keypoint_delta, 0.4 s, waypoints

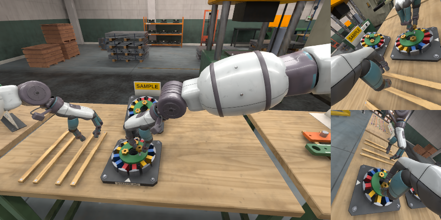R -98 421 417, -3 100 1, -90 -4 44, 9, tips 21 36 153, 24 76 155, 8 55 79. L -331 444 506, 0 100 -1, -81 0 -58, 31, tips 22 -32 153, 34 -83 155, 9 -84 154. Base. Head 4 32. Camera 519, 0 53 85, 100 0 0

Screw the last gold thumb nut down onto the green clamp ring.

R501504499490500505506500497t504536486i507466484m500500500 L501500500497499497504499502t500500500i500500500m500500500 B500500500 E497504
